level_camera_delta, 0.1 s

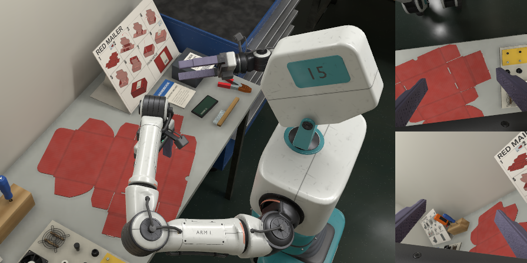R 18 1173 1193, -98 10 -15, 1 86 50, 128. L -50 1191 817, 0 100 0, -46 0 -89, 128. Base. Camera 1477, 4 78 63, 100 -6 0

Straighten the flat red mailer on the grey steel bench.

R487546493463513485500 L500500500
